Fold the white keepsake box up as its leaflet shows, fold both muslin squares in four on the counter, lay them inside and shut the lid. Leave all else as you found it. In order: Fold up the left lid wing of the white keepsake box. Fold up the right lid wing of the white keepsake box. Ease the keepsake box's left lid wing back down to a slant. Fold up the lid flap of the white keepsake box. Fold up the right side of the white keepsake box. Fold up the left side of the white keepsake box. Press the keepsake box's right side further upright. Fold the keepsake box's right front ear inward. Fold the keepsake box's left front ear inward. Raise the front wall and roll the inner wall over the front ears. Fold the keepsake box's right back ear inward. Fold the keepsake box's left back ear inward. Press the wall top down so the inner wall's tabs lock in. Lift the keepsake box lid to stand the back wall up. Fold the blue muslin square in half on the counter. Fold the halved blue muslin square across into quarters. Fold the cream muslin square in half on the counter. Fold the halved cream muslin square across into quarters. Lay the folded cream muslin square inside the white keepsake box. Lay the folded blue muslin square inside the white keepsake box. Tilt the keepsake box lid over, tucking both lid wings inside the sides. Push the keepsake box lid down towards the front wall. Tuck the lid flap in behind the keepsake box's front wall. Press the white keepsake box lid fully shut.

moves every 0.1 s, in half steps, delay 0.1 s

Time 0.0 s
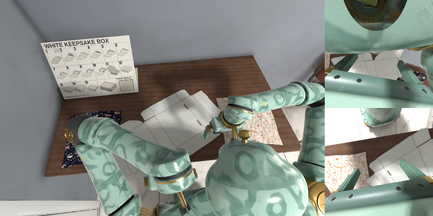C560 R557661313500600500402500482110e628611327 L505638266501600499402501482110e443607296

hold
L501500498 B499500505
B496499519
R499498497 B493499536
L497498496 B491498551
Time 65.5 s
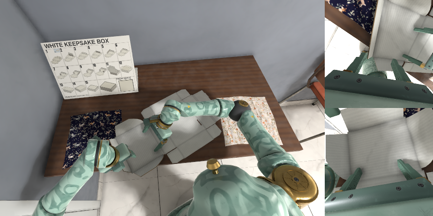C560 R482687316453583470446500584100e579653337 L460669289514598510583482553072e410644230

R528458534505500489500 L531494545496500509500
R533470541506500487504 L533498545496500509506
R537482547505500485500 L536502545496500507500
R538486550505500485500 L536504545496500507505
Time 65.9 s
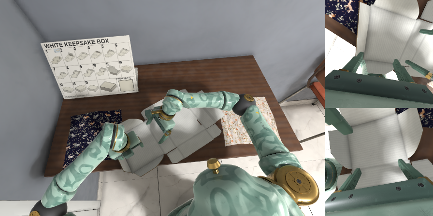C560 R488680324460588473446501584104e581645339 L467669299508600506584490553083e416639244

R540488553507500486500 L537504543496500507500
R540488553507500486504 L539504544496498507505
R541488552506500483500 L540504542496498507500
R541488552506500483500 L538504541496500507500
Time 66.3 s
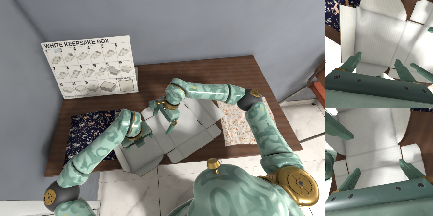C560 R496677335469592477446503584108e584637340 L475670308503600502584496554093e424636256

R539490553507500486500 L540508540
R535494555507498486500 L543510539500500504500
R530500557508498484500 L545514536
R522504560508500484500 L546514534502500501503
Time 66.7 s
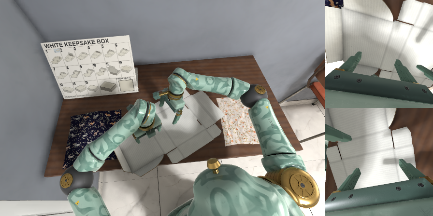C560 R504675347480596481446505584108e585631340 L483671317499600500584501554093e433634266

R515510561509500487500 L547518532
R510514561509500487500 L545518531
R508518560509500487500 L541524529
R508522555508498488500 L535528524e533508519
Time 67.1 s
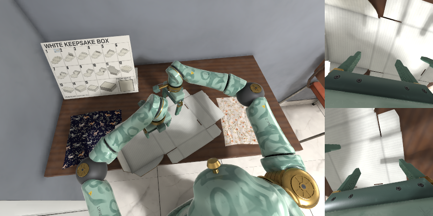C560 R507678360490599486446506584108e580627340 L493675324499600500584501554096e443635273

R506532541506498492500 L525538517e523510512
R505542527505500494500 L519546512e514518507
R503542513 L511542505e510524503
R503534504 L505532503
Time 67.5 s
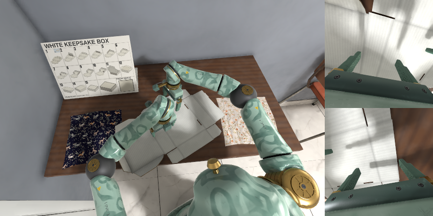C560 R508685368496599490446507584108e574628339 L498684328499600500584501554096e448638276

R503516499 L504516500
R501506498 L503506499
hold
hold
hold
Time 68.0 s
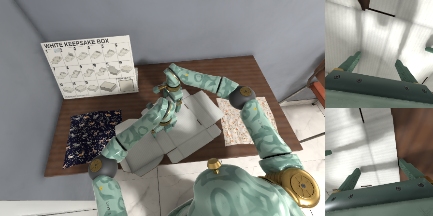C560 R509689368496599490446506584107e574631339 L498687328499600501584501554096e449641276

hold
L501498498
L502496496
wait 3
L500502500
L500506500
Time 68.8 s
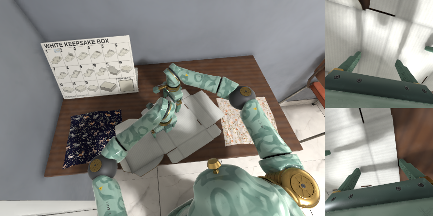C560 R509689368496599490446506584107e574631339 L498687328499600501584501554096e449640276

L501508498
L501510498
L499510497
L499510497
